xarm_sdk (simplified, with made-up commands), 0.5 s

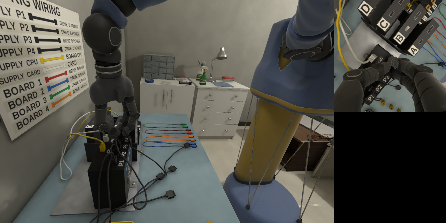R 380 -1005 981, -17 4 -99, -60 79 13, 0, tips 0 -11 176, 15 4 177, -15 12 178. Base. Camera 787 -902 1231, -91 9 -41, 7 100 7
arm.set_servo_cartesian([379.6, -1004.9, 980.9, 172.4, -6.4, -142.2])
arm.set_gripper_position(0)
arm.move_thumb(0.0, -11.1, 176.2)
arm.move_index(15.2, 3.7, 176.6)
arm.move_middle(-15.2, 11.7, 178.2)
base.move(0.0, 0.0, 0.0)

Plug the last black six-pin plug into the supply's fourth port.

arm.set_servo_cartesian([379.1, -1006.0, 974.0, 172.4, -6.5, -142.2])
arm.move_thumb(0.0, -7.1, 174.8)
arm.move_index(15.2, 3.0, 176.2)
arm.move_middle(-15.2, 6.4, 176.4)
